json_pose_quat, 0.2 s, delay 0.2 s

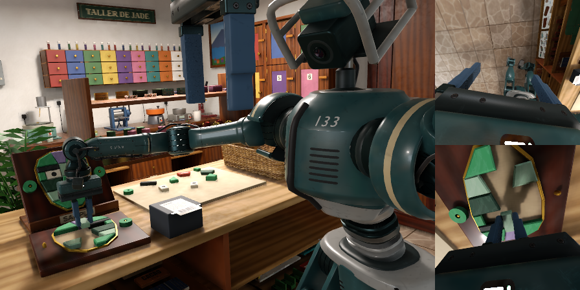R 565 -441 59, 0 0 -100, 97 22 0, 22. L 409 253 423, 0 0 -100, 0 -100 0, 110. Base. Camera 528 572 438, -35 -92 -19, -93 36 -5
{"right": {"position": [0.565, -0.441, 0.059], "rotation": [0.000, 0.624, 0.782, -0.001], "gripper": 0.022}, "left": {"position": [0.409, 0.253, 0.423], "rotation": [0.000, 1.000, 0.001, 0.000], "gripper": 0.110}, "base": [0.000, 0.000, 0.000]}

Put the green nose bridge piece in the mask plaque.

{"right": {"position": [0.565, -0.440, 0.055], "rotation": [0.000, 0.624, 0.781, 0.000], "gripper": 0.000}, "left": {"position": [0.409, 0.252, 0.423]}}
